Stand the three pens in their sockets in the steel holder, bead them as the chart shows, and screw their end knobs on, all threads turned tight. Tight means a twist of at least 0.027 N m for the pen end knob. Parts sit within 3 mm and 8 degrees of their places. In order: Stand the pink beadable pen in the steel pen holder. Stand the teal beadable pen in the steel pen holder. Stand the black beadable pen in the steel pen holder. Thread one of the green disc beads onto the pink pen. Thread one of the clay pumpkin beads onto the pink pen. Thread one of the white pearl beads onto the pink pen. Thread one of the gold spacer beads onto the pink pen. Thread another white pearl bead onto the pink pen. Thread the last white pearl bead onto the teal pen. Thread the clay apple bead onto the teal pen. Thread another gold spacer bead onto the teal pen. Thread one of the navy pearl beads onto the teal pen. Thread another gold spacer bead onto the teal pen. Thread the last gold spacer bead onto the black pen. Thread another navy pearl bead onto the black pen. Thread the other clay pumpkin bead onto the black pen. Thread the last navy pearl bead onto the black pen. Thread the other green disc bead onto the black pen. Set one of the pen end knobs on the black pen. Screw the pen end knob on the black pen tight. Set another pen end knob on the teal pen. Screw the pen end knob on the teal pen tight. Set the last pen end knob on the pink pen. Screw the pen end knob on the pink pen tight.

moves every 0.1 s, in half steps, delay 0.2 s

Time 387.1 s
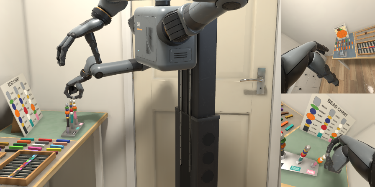C514 R410624734493600500409493540003t517532607i525558609m506545563r486543556e525571742 L453545540494600500593506537096t517513622i529394623m506393625r482393621e564496527

R504502498501612498500e414572406
R504502495501604498500
R502502494501590498500e411532442
R502502497501570496500t502504498i500497498
R502502501501536496500t500501500i500499500
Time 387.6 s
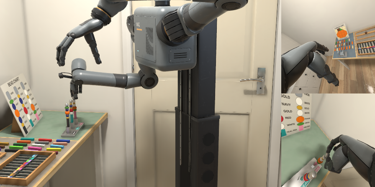C514 R411624734495600505486494599003t516531608i525557609m506545563r486543556e508594714 L452545540494600500593506537096t517513622i529394623m506393625r482393621e564496527

Rt500499500i500501500
R500502503t500498500i500502500
Rt500498500i500502500
Rt500497500i500503500
Rt501495500i501506500m500499503r500499502
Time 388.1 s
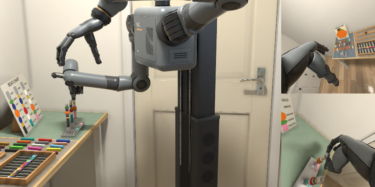C514 R411624733498600507510493599006t516530608i525559609m506545563r486543556e498596708 L452545540494600500593506537096t517513622i529394623m506393625r482393621e564496527

Rt501497500m500500506r500499505
Rt501500500m500500507r500500506
Rm500500506r500499505
R499500502500488500500m500500505r500499505
R498500503500450500500m500499504r500499504e552486544
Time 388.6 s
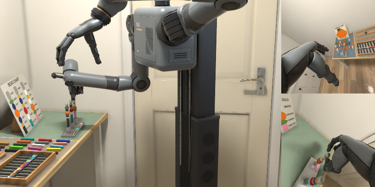C514 R411624734498600507509493599012t517526608i526565609m506545568r487542561e498596708 L452545540494600500593506537096t517513622i529394623m506393625r482393621e564496527

R498500503500412500500r500499503
R499498504500392500500m500500502e601448591
R499498502499386502500m500500501
R497498500499382502500e581410603
R494498498499384502500
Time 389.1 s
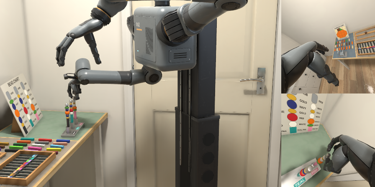C514 R410624734496600506454493589011t517527608i526565609m506544574r487540566e513590722 L452545540494600500593506537096t517513622i529394623m506393625r482393621e564496527

R492498497499388502500e520372616
R494498498498396503500
R497498498496418502500
R498496499497440500500e456392562
R500498497499450502500e452412541
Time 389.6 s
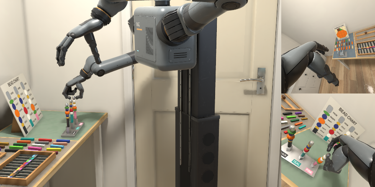C514 R409624734493600499400493495011t517527608i526565609m506544575r487540567e522559752 L452545540494600500593506537096t517513622i529394623m506393625r482393621e564496527

R500500497499450502500e441416532
R501500498498452499500e434418525
R498500499501454498500e449452513
R498500499500456500500e477512500
R500498497498456499500e499554492
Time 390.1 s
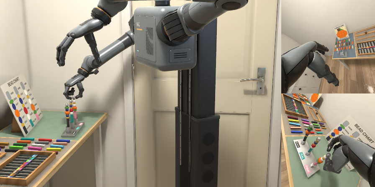C514 R409624734495600496414493449011t517527608i526565609m506544575r487540567e508534764 L452545540494600500593506537096t517513622i529394623m506393625r482393621e564496527

R501496496498454499500
R501498496498448499500
R501500496500424497500
R501502496501398498500
R501500496500386500500
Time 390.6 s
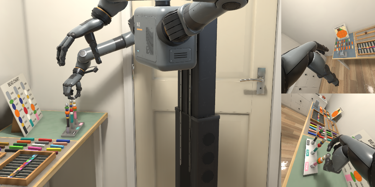C514 R409624733498600494447494415011t517527608i526565609m506544575r487540567e503542763 L453545540494600500593506537096t517513622i529394623m506393625r482393621e564496527

R501500496498382499500
R502500497501382498500e390506471
R504498498503386500500
R506498499503390500500
R506498499502402497500e439496474
